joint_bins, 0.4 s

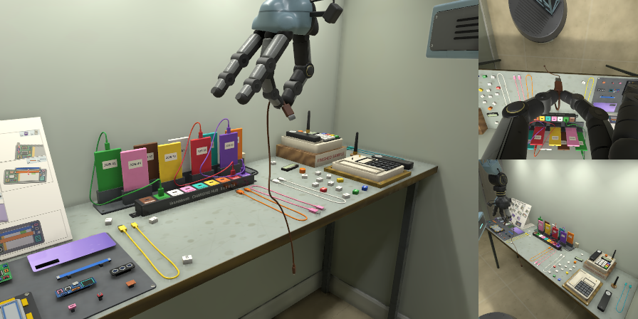R joints -82 27 -16 130 17 23 -72, 245 450 1157, 2 2 -100, -56 83 0, 1, tips 0 -12 174, 30 123 159, 0 13 178, -30 126 155. Torso joints 769. Base. Camera -398 589 1231, 95 -9 -29, -9 -100 0

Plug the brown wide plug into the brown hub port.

126 164 125 93 120 99 139 0 128 128 128 128 128 128 128 128 128 128 128 128 128 128 128 128
